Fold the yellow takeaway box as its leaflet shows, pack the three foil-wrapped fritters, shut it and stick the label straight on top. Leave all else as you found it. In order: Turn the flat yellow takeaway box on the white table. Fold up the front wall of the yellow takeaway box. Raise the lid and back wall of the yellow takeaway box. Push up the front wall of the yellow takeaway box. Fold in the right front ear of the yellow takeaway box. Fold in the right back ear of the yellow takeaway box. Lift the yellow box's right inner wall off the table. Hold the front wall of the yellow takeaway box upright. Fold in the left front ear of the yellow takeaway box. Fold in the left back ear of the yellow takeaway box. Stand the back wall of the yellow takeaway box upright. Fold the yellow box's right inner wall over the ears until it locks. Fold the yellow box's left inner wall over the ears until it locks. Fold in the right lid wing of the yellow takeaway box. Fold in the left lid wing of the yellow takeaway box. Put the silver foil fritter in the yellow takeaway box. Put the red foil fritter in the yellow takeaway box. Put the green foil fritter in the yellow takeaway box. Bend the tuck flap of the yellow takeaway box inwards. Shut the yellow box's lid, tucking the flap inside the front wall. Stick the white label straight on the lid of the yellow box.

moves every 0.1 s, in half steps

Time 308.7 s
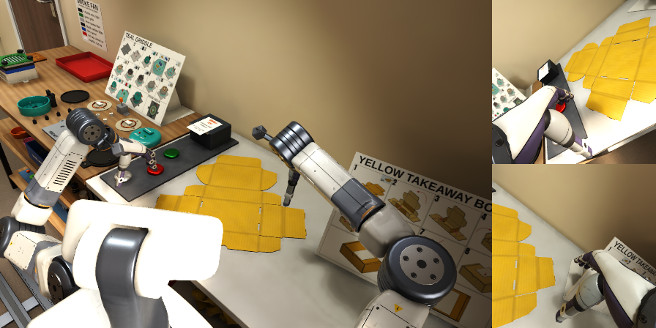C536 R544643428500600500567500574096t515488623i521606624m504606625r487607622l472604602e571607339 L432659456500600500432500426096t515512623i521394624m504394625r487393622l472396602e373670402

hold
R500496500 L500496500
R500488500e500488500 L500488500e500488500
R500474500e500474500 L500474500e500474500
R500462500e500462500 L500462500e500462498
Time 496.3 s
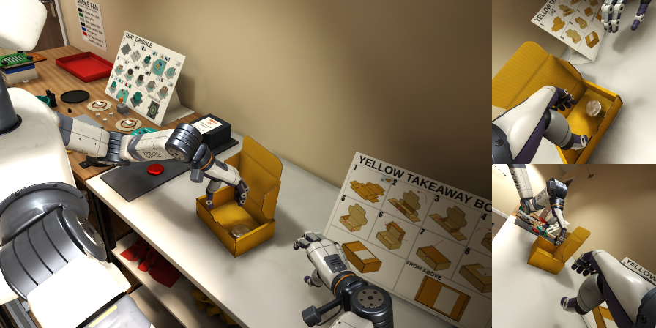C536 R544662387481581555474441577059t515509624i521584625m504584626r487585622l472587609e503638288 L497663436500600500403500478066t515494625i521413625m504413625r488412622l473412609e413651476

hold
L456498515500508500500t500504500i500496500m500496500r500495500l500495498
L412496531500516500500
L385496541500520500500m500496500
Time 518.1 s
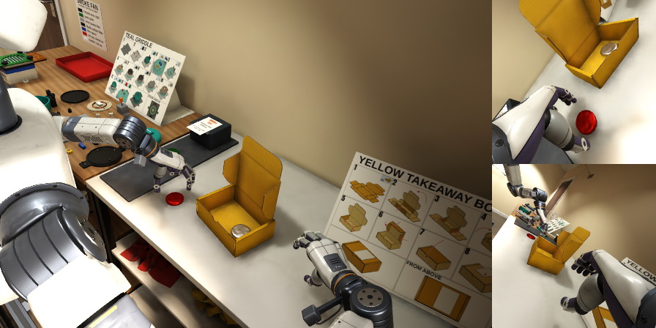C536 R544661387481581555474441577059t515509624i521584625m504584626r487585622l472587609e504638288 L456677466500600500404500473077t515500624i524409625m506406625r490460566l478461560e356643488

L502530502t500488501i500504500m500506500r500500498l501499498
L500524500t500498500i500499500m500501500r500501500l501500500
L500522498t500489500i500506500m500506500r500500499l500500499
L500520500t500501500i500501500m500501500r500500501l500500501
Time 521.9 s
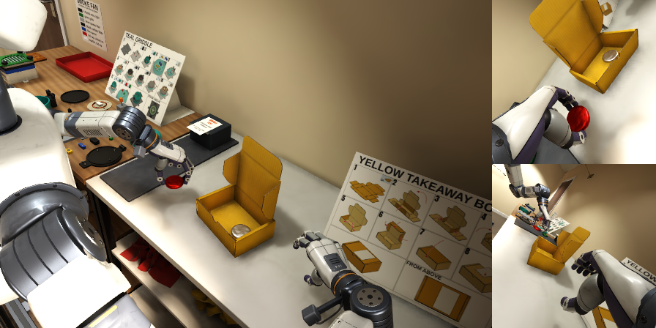C536 R544661387481581555474441577059t515509624i521584625m504584626r487585622l472587609e504638288 L458668464500600500403500475050t515486624i524421625m506422625r490459558l478459552e360642490

L552464437500516502500
L565482426500518502500
L574496428500518500500
L580498439500514498500
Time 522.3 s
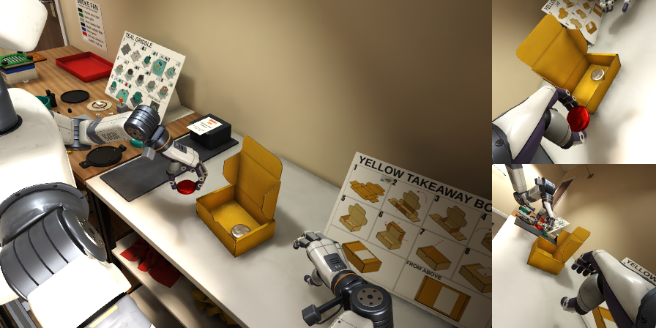C536 R544661387481581555474441577059t515509624i521584625m504584626r487585622l472587609e504638288 L470663451500600500401500487050t515486624i524421625m506422625r490459558l478459552e382649487

L582500460
L580502478500500500500
L580502490500496500500
L580504496500494500500
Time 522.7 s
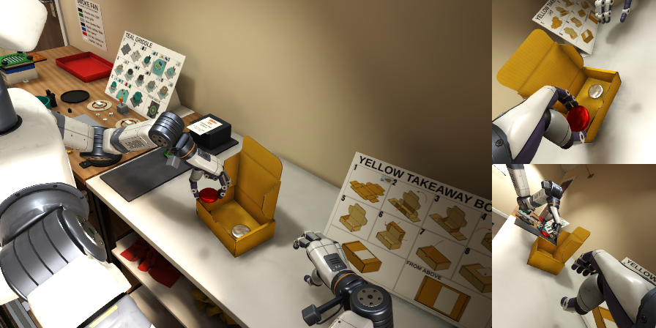C536 R544661387481581555474441577059t515509624i521584625m504584626r487585622l472587609e504638288 L487663445500600500401500489050t515486624i524421625m506422625r490459558l478459552e400652482

L576512499500494498500
L566524499500494498500e543498482
L539544500
L516562499
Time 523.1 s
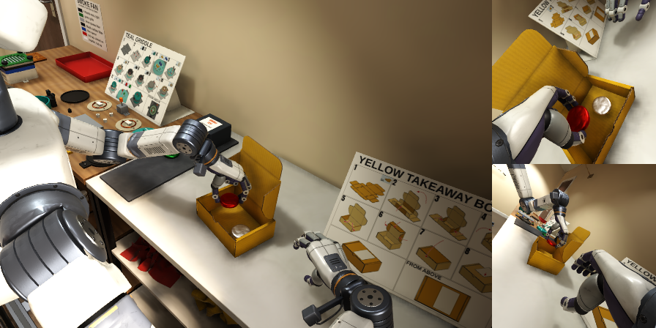C536 R544661387481581555474441577059t515509624i521584625m504584626r487585622l472587609e504638288 L500668444500600500401500485050t515486624i524421625m506422625r490459558l478459552e409652478

L500572500
L498570500
L498554500
L500536500
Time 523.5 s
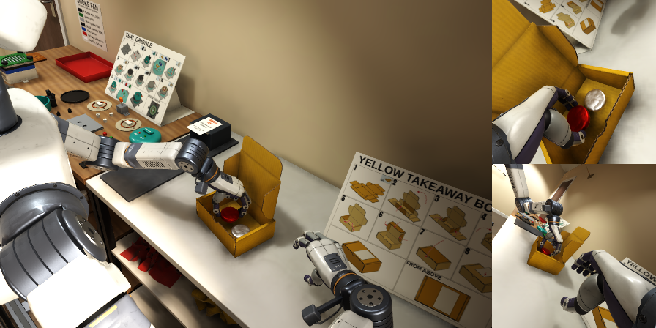C536 R544661387481581555474441577059t515509624i521584625m504584626r487585622l472587609e504638288 L500681444500600500401500485050t515486624i524421625m506422625r490459558l478459552e404656476

L500526500
L500522502
hold
hold
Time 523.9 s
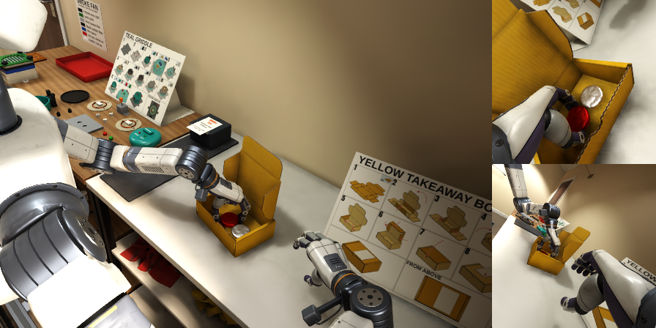C536 R544661387481581555474441577059t515509624i521584625m504584626r487585622l472587609e504638288 L500686444500600500401500485050t515486624i524421625m506422625r490459558l478459552e402657475

L500500500
hold
Lt500495500i500503500m500502500r500499500
Lt500498500i500501500m500501500
Lt500501500i500499500m500499500r500501500
Lt500503500i500497500m500497500r500501500
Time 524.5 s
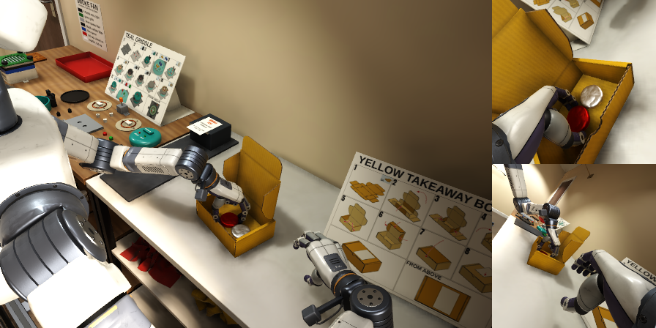C536 R544661387481581555474441577059t515509624i521584625m504584626r487585622l472587609e504638288 L500686445500600500401500485052t515488624i524420625m506421625r490459558l478459552e402657475

Lt500505500i500495500m500495500
Lt500506500i500494500m500493500r500500503l500501503
Lt500504500m500495500r500501504l500501504
Ll500501503
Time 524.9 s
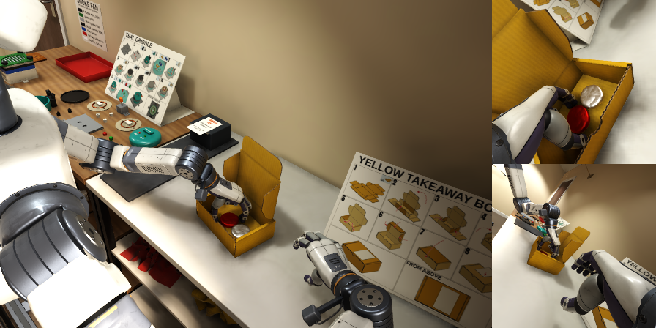C536 R544661387481581555474441577059t515509624i521584625m504584626r487585622l472587609e504638288 L500686445500600500401500485064t515493624i524414626m506414625r490460561l478460555e402657475

Lr500500502
Lr500500502l501500502
hold
Lr500500502
L500496500r500500502l500500502
L500472500t500499500r500500502
L500444500r500500502
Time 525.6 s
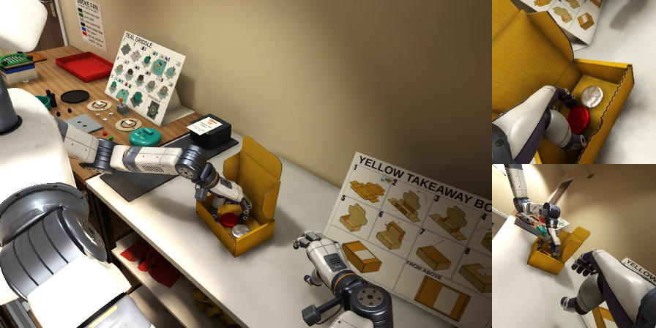C536 R544661387481581555474441577059t515509624i521584625m504584626r487585622l472587609e504638288 L500684445500600500401500485064t515493624i524414625m506414625r490460565l478461559e403657475

L500428500
L500426498
L500428500
L496432501
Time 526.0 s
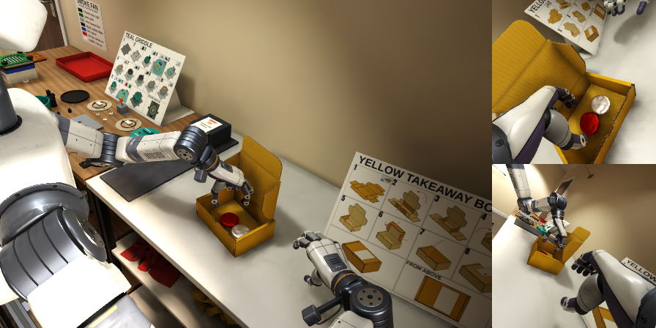C536 R544661387481581555474441577059t515509624i521584625m504584626r487585622l472587609e504638288 L500669444500600500401500485064t515493624i524414625m506414625r490460566l478461559e408653477

L467454501500502500500e494482521
L441478500500504502500
L449498502500504502500
hold
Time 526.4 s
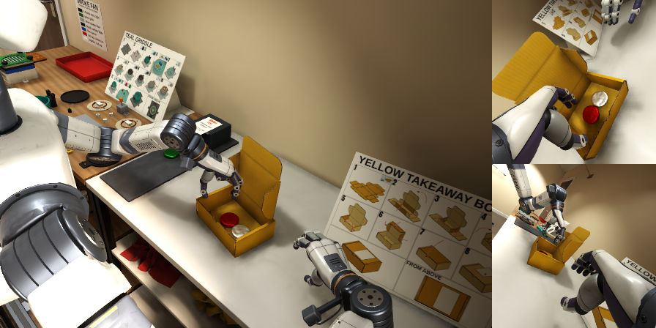C536 R544661387481581555474441577059t515509624i521584625m504584626r487585622l472587609e504638288 L491663445500600500401500487064t515493624i524414625m506414625r490460566l478461559e404651481

hold
hold
hold
L465498501500504500500t500503500i500497500m500497500
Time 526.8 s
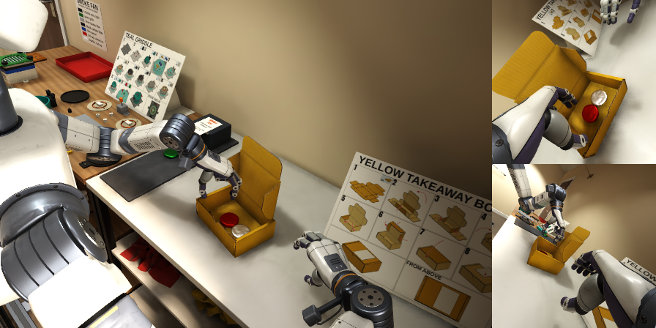C536 R544661387481581555474441577059t515509624i521584625m504584626r487585622l472587609e504638288 L491663445500600500401500487064t515493624i524414625m506414625r490460566l478461559e404651481

L432496502500506500500
L413496504500506500500
L417496507500504500500
L440498524500500500500
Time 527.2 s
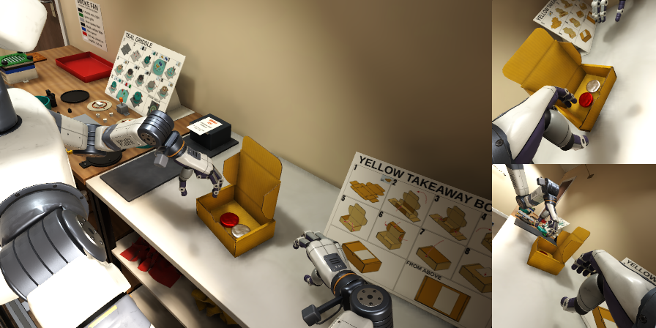C536 R544661387481581555474441577059t515509624i521584625m504584626r487585622l472587609e504638288 L476662446500600500400500491069t515495624i524411626m506411625r490460566l478461559e390651485

L464500546500494500500
L477502561500488502500
L477502561500488502500
L477500561500488500500
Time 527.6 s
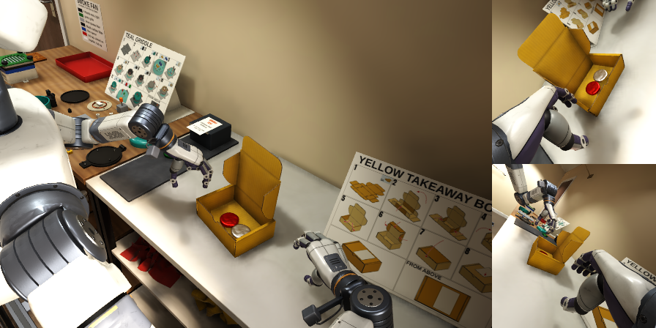C536 R544661387481581555474441577059t515509624i521584625m504584626r487585622l472587609e504638288 L470663456500600500401500485069t515495624i524411625m506411625r490460566l478461559e379647489

L477500561500488500500
L477502563500488500500
L477502561500488500500
L477502561500488500500
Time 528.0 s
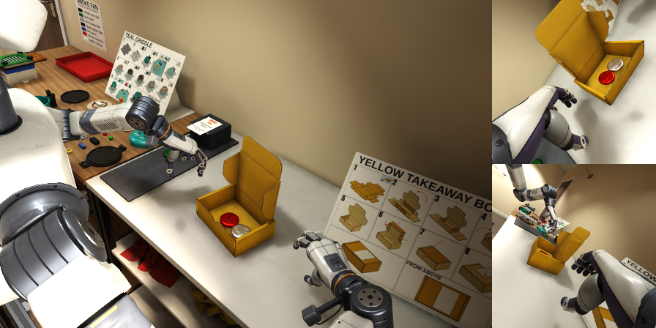C536 R544661387481581556474441577059t515509624i521584625m504584626r487585622l472587609e504638288 L465663469500600500403500476069t515495624i524411625m506411625r490460566l478461559e369642492

L478500559500488500500
L477500561500488500500
L477502561500488500500
L477502561500488500500
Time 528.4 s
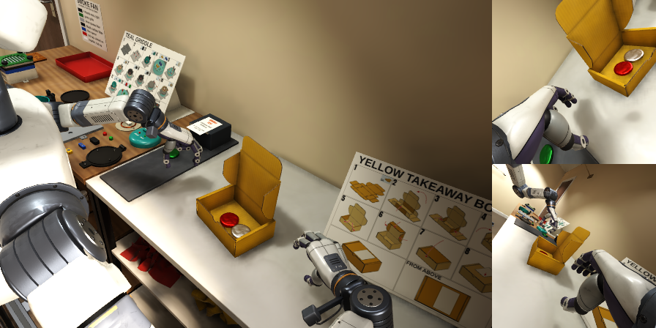C536 R544661387481581556474441577059t515509624i521584625m504584626r487585622l472587609e504638288 L461663481500600500405500468069t515495624i524411625m506411625r490460566l478461559e360637494

L477502561500488500500
L477500561500488500500
L477500561500488500500
L479500561502488500500
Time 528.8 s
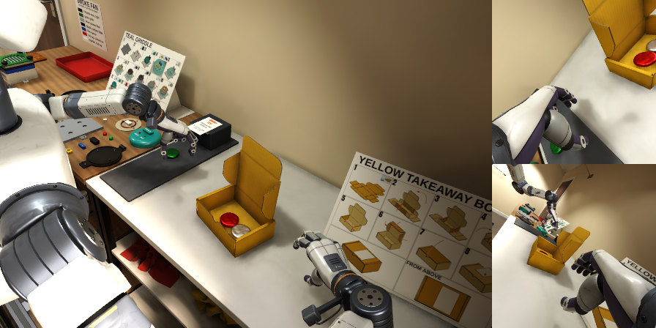C536 R544661387481581555474441577059t515509624i521584625m504584626r487585622l472587609e504638288 L456663493500600499408500460069t515495624i524411625m506411625r490460566l478461559e353631494

L479502561502488500500
L478502559500488500500
L477500561500488500500
L477502561500488500500
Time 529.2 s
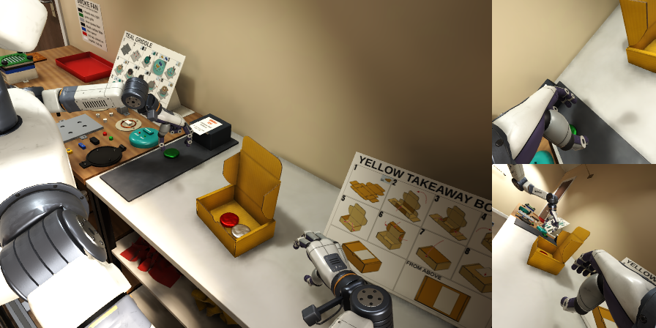C536 R544661387481581555474441577059t515509624i521584625m504584626r487585622l472587609e504638288 L452663506500600500412500453069t515495624i524411625m506411625r490460566l478461559e348626495

L477502561500488500500
L477502561500488500500
L478506559500490500500
L479530553502490500500
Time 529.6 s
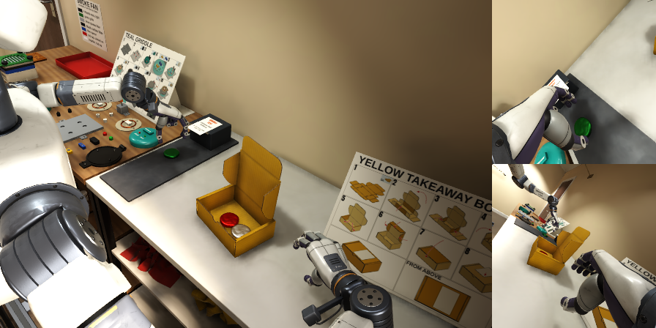C536 R544661387481581555474441577059t515509624i521584625m504584626r487585622l472587609e504638288 L447664518500600499416500446069t515495624i524411625m506411625r490460566l478461559e344622495

L483552543502490500500
L490544527500494500500
L496518511
hold
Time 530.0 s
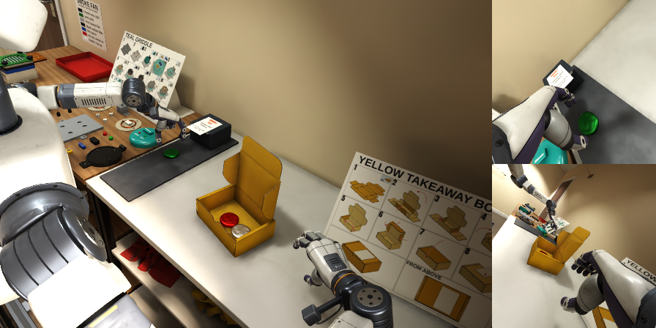C536 R544661387481581555474441577059t515509624i521584625m504584626r487585622l472587609e504638288 L445671524500600500418500442069t515495624i524411625m506411625r490460566l478461559e343624494

hold
hold
hold
L502522500t500497500i499501500m500502500
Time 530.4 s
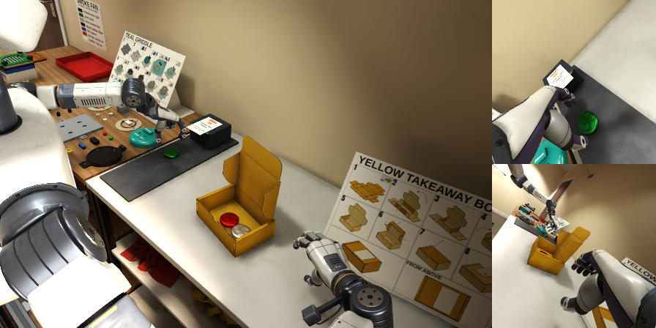C536 R544661387481581555474441577059t515509624i521584625m504584626r487585622l472587609e504638288 L445671524500600500418500442069t515495624i524411625m506411625r490460566l478461559e343623494

L502542502t500492500i499503500m500504500r500499498l501500498e503512496
L500552502t500497500i500501500m500501500r500499500l501500500
L500544502t500501500i500501500r500500501
L500542500
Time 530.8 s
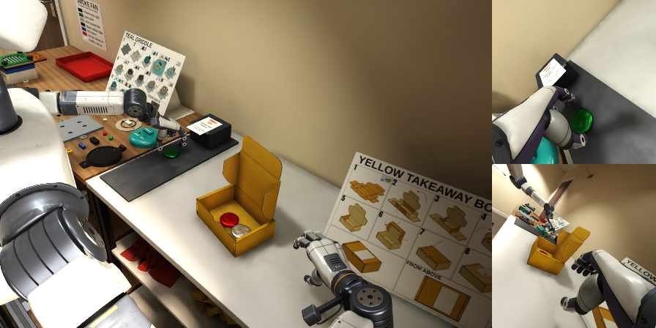C536 R544661387481581555474441577059t515509624i521584625m504584626r487585622l472587609e504638288 L445681524500600500418500442064t515492624i524413625m506413625r490460566l479461559e344626493

L500536500
L500522500
hold
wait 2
Lt500495500i500505500m500505501
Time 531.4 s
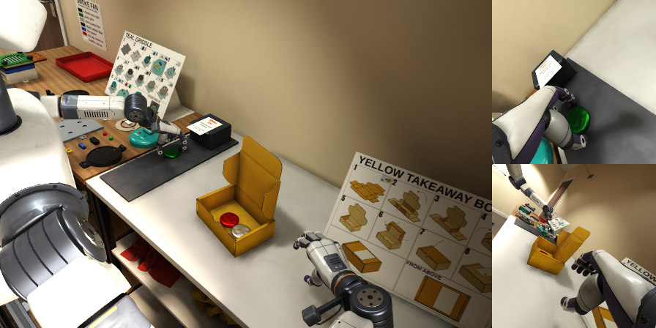C536 R544661387481581555474441577059t515509624i521584625m504584626r487585622l472587609e504638288 L445684524500600500418500442065t515493624i524413625m506413625r490460566l479461559e344629492

hold
Lm500505500
Lt500496500i500505500m500505500
Lt500496500i500505500m500505500
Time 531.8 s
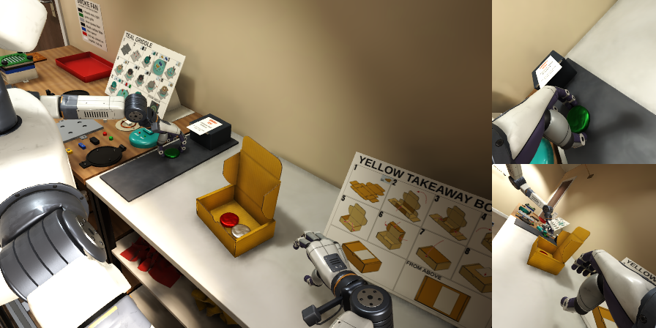C536 R544661387481581555474441577059t515509624i521584625m504584626r487585622l472587609e504638288 L445684525500600500418500442057t515490624i523420626m506416625r490460566l479461559e344629492

Lt500496500i500505500m500505500
Lt500495500i500501500
Lt500501500m500505500
Li500499500m500505500
Lm500505500
Lm500505500
Lm500505500
Lt500499500m500505500
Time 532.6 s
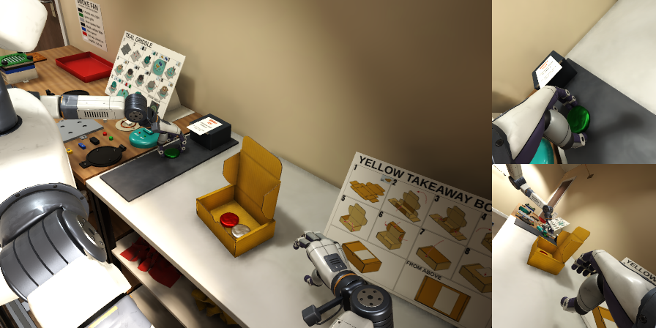C536 R544661387481581555474441577059t515509624i521584625m504584626r487585622l472587609e504638288 L445684525501600501418501442055t515490624i524420626m506421626r490460566l479461559e344629492

Lm500506500
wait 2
Lm500506499
hold
Li500501500m500501499
Lt500494500i500503500m500502499r500500499
Lt500492499i500504499m500504499r500500497l500500497
hold
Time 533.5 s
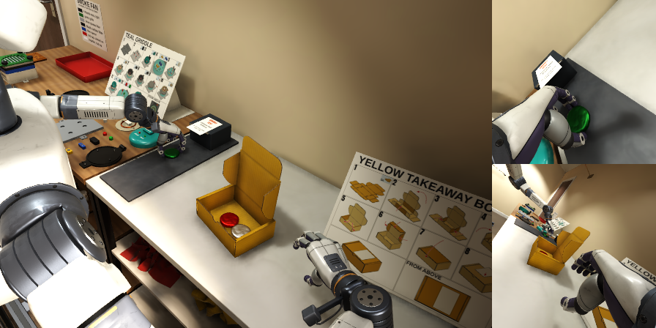C536 R544661387481581555474441577059t515509624i521584625m504584626r487585622l472587609e504638288 L445684525500600500418500442052t515489624i524422625m506422625r490460565l479460558e344629492

Lt501492500i500504500r500500497
Lm500506499r500500497l501500498
hold
Lr500500497l500499498
hold
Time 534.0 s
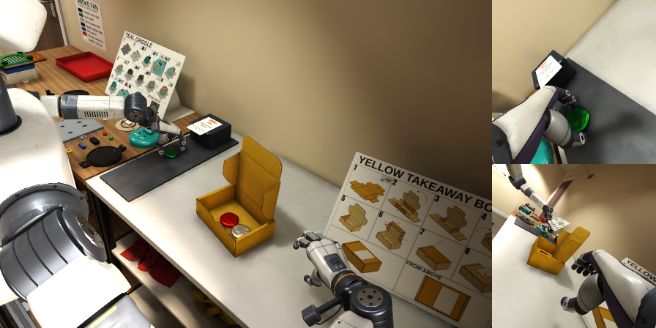C536 R544661387481581555474441577059t515509624i521584625m504584626r487585622l472587609e504638288 L445684525500600500418500442050t515488625i524422626m506423625r490460560l479460554e344629492

L500488500t501492499r500499497l500499498
L500456500
L500426498
L501414494
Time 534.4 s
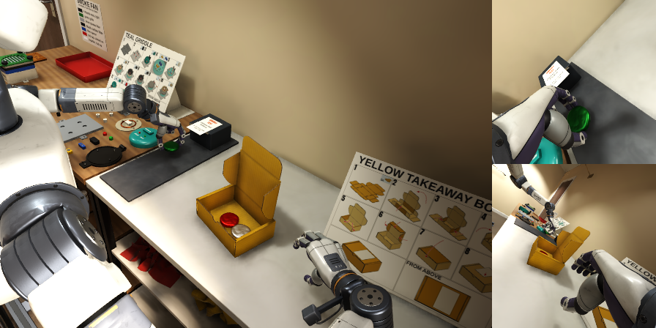C536 R544661387481581555474441577059t515509624i521584625m504584626r487585622l472587609e504638288 L445675524500600500418500442050t516488624i524422626m506423625r490459558l479459553e343625493

L509424477500504500500t499492500m500504500r500499499l500500499
L518440453500510500500
L530460425500516500500
L536480407500518500500
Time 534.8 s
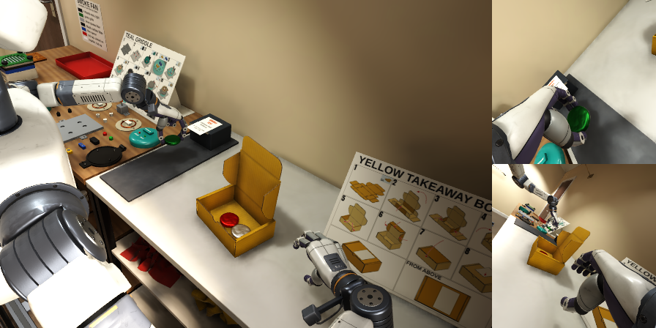C536 R544661387481581555474441577059t515509624i521584625m504584626r487585622l472587609e504638288 L449663513500600500414500449050t515488625i524422626m506423626r490458558l478459552e344622495

L538494398500520500500
L538500396498520500500
L538500398498520500500
L540498398500520500500
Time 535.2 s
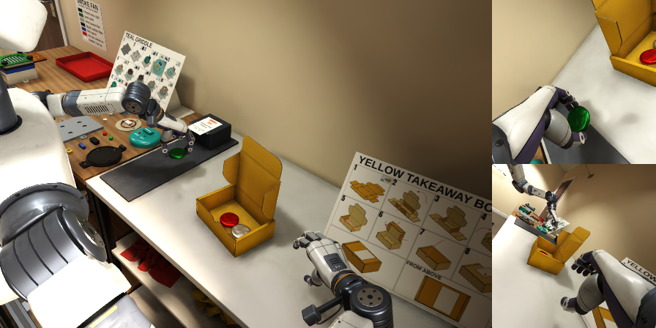C536 R544661387481581555474441577059t515509624i521584625m504584626r487585622l472587609e504638288 L456663492500600500408500461050t515488625i524422626m506423626r490458557l478459552e352630495

L538498396500520500500
L538498398500520500500
L538498398498520500500
L540498398498520500500
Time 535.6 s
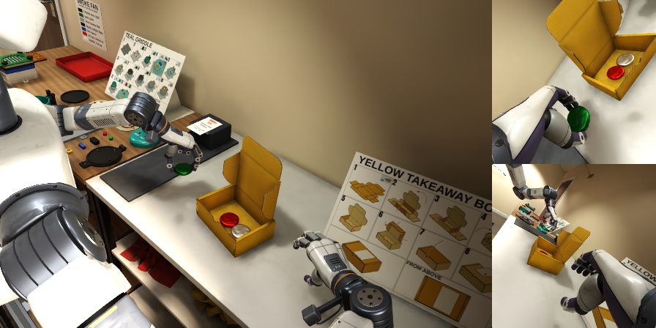C536 R544661387481581555474441577059t515509624i521584625m504584626r487585622l472587609e504638288 L464663471501600500403500474050t515488625i524422626m506423626r490458557l478459552e364640493

L540498396500520502500
L540498398500520500500t501493499i499504499r499499500
L544498405500518500500
L552500415500512500500
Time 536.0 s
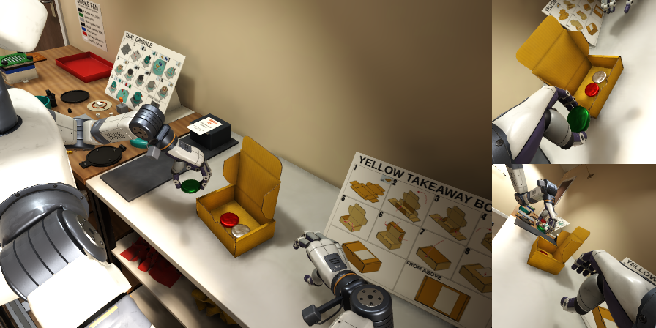C536 R544661387481581555474441577059t515509624i521584625m504584626r487585622l472587609e504638288 L473662451500600500401500487050t515488624i523423625m506423626r490458557l478459552e382648488

L565502434500506500500
L573502456498500500500
L579502474498496500500
L579502482500494500500
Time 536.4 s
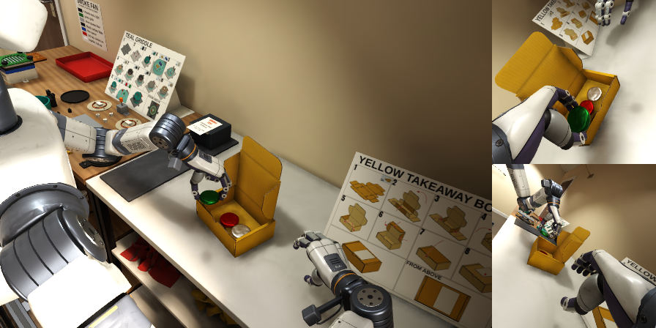C536 R544661387481581555474441577059t515509624i521584625m504584626r487585622l472587609e504638288 L488663442500600499401500487050t515488624i523423625m506423626r490458558l478459552e400652481

L579504484500492500500
L581504484500492500500
L570516486500492498500
L549538490
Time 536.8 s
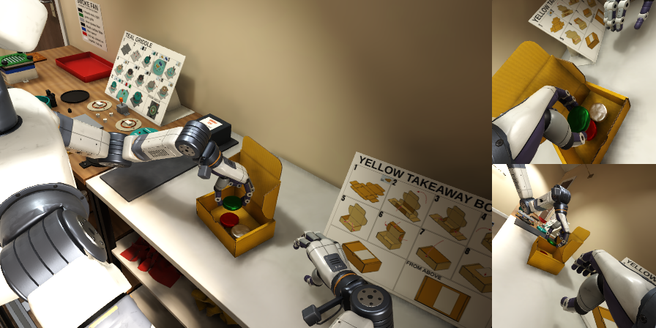C536 R544661387481581555474441577059t515509624i521584625m504584626r487585622l472587609e504638288 L503665439500600500402500482050t515488624i523423625m506423626r490458558l478459552e414651475

L524560495
L508570500
L500562502
L498544500e484510499
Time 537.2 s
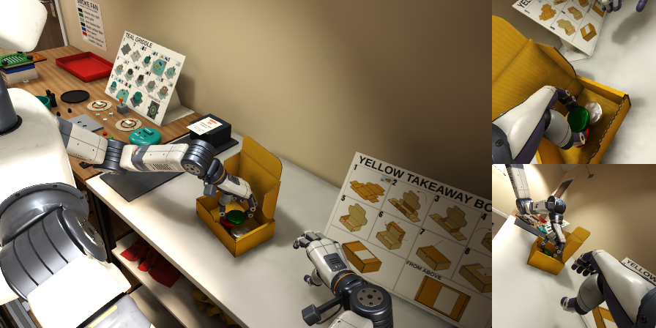C536 R544661387481581555474441577059t515509624i521584625m504584626r487585622l472587609e504638288 L505678439500600500402500482050t515488624i523423625m506423626r490458558l478459552e412656472

L500528500
L500524500
L500520500
hold
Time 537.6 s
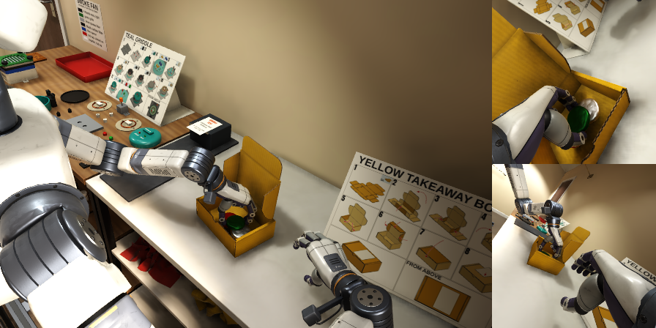C536 R544661387481581555474441577059t515509624i521584625m504584626r487585622l472587609e504638288 L505682439500600500402500481050t515488624i523423625m506423626r490458558l478459552e410657472

hold
hold
Lt500496500i500501500m500502499
Lt500501500i500501500m500501500
Lt500502500i500498500m500498500
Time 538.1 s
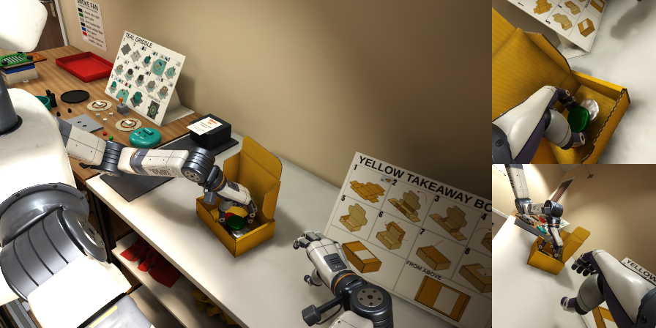C536 R544661387481581555474441577059t515509624i521584625m504584626r487585622l472587609e504638288 L505682439500600500402500482051t515489624i523422625m506423626r490458558l478459552e410657472

Lt500504500i500496500m500496500
Lt500506500i500491500m500489500r500500502l500500502
Lt500505500i500493500m500491500r500500503
Lt500501500m500495500r500502506l501502505
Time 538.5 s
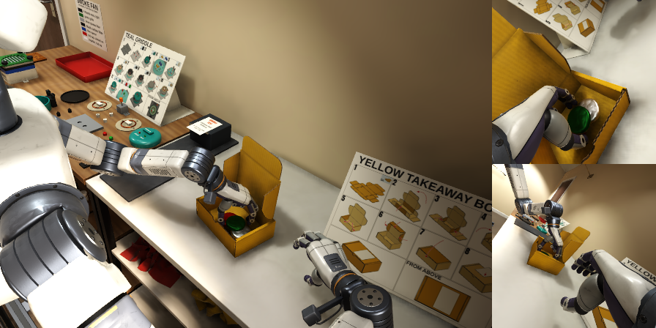C536 R544661387481581555474441577059t515509624i521584625m504584626r487585622l472587609e504638288 L505682439500600500402500482065t515494624i524415625m506414626r490458559l478459553e410657472

Ll501501504
Lt500498500r500500502l500500503
Lr500500502l500500502
Lr500500502
hold
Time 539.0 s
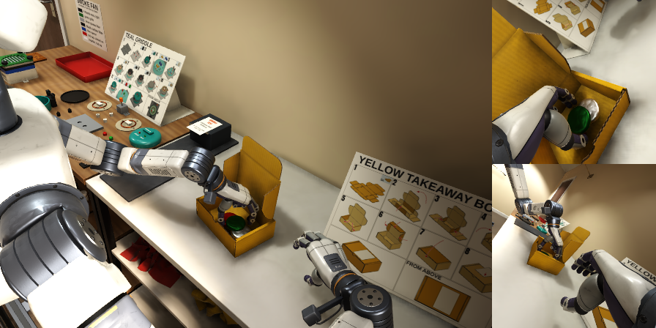C536 R544661387481581555474441577059t515509624i521584625m504584626r487585622l472587609e504638288 L505682439500600500402500482065t515493624i524414625m506413626r490459565l478461558e410657472

L500482500l501500501
L500446500
L500416500r500501501
L500408500
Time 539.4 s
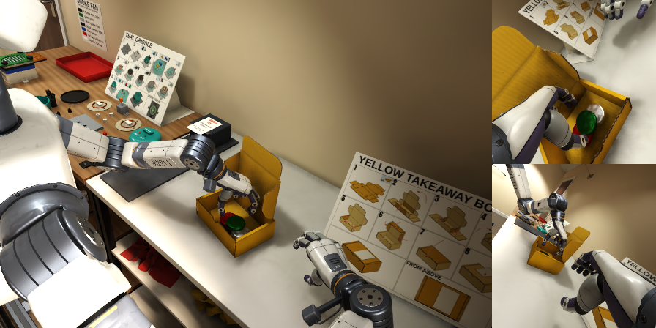C536 R544661387481581555474441577059t515509624i521584625m504584626r487585622l472587609e504638288 L505671439501600500402500481064t515493624i524414625m506413626r490460566l479461559e413654473

L500428500
L500462500
hold
L500500500
hold
